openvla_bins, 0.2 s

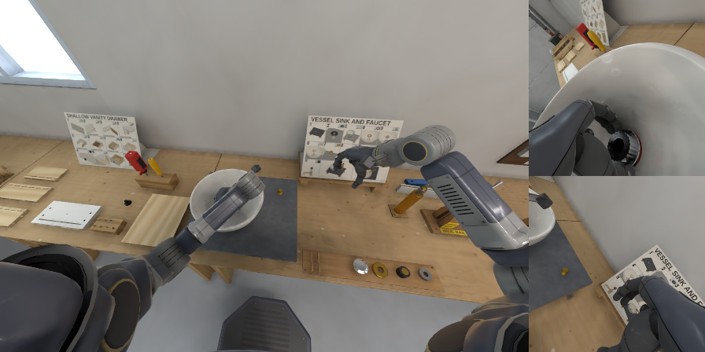R 267 -2 575, 0 65 76, -36 -71 61, 70, tips 15 4 125, 23 89 126, 6 89 125, -10 40 66, -21 39 60. L -139 119 728, 1 65 76, 93 28 -25, 54, tips 15 -12 124, 23 -82 126, 6 -81 126, -10 -40 66, -21 -39 59. Base. Camera 1538, 0 -65 -76

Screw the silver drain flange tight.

128 128 128 128 128 128 185 128 128 128 128 128 128 128 128 128 128 128 128 128 128 128 128 128 128 128 129 129 119 128 126 128 129 131 128 128 131 128 128 128 128 128 128 128 128 128 128
